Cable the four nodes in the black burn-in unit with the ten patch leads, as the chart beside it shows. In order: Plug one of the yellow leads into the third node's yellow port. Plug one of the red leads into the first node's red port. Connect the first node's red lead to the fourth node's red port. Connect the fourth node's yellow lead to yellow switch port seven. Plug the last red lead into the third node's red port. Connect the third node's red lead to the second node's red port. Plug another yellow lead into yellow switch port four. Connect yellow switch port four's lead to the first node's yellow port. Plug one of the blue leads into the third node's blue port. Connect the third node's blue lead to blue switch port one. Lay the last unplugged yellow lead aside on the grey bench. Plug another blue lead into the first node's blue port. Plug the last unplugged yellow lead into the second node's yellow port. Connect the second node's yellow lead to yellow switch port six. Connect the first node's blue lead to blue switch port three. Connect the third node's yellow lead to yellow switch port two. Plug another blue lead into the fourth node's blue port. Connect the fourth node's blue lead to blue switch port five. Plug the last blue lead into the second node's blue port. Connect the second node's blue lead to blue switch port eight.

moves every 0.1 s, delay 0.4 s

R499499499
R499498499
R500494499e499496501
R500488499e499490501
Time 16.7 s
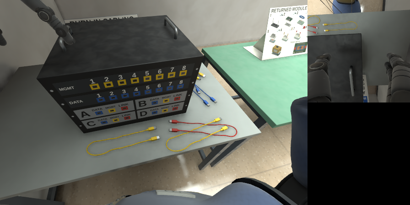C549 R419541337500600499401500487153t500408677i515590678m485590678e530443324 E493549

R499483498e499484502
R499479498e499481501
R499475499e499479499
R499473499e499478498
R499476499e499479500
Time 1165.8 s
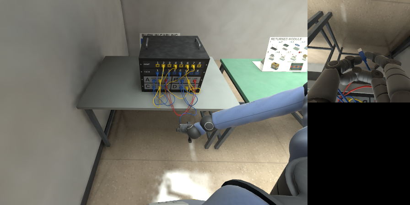C546 R557713386501578562400505496000t500498670i515524677m485476619e657581337 E486546

R509463504501478487500
R509464505501478486500
R509465505501478486500
R510465506501478486500
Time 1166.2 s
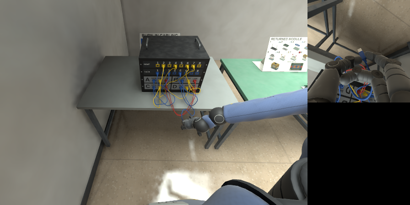C546 R560698387495578562410523463000t500499670i515524677m485476619e666572327 E486546

R510466506501479485500
R509466508501479484500
R508467509501480483500e504486494
R508468510501480483500
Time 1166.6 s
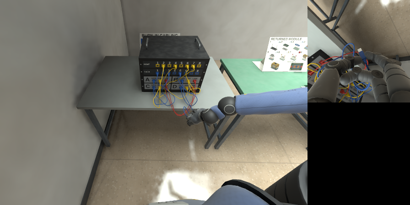C546 R564683389490579561433540437000t500499670i515524677m485476619e674564317 E486546

R508469511502481482500
R509471511502482482500
R508471512502481482500
R508473512502481482500
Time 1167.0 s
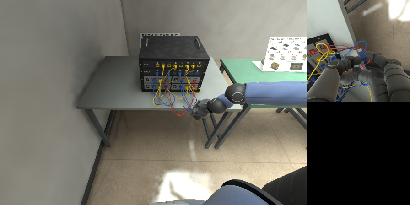C546 R568669392489580559466553422000t500499670i515524677m485476619e677558311 E486546

R507476512502482481500
R507478513501483480500
R506479514501483480500
R505481514501483480500e492488516
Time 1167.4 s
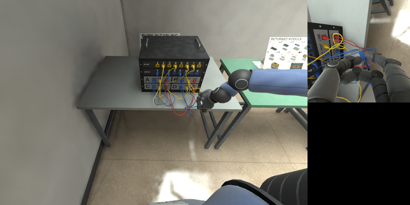C546 R572657397492581558505559419000t500499670i515524677m485476619e678555310 E486546

R505483516503484479500
R504485520505485479500
R503489527506485479500
R502492534507486480500
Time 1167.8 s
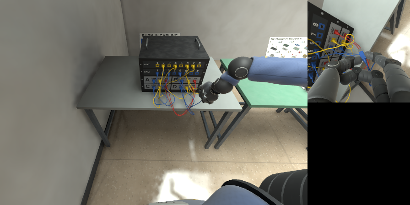C546 R576648403499581559542554427000t500499670i515524677m485476619e676551314 E486546

R502496538507489484500
R500500539506492488500
R500502536504495493500e493500510
R499503532503497496500
